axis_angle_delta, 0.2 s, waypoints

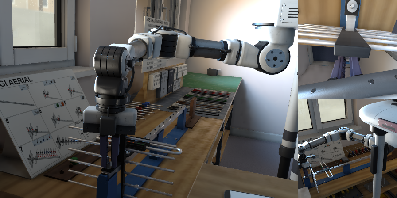R 561 508 128, 0 0 -100, -95 -31 0, 11. Base. Camera 282 1066 410, 32 -92 -21, -94 -34 6

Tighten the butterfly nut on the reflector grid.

position: 0.0 0.0 0.0; gripper: 4.4
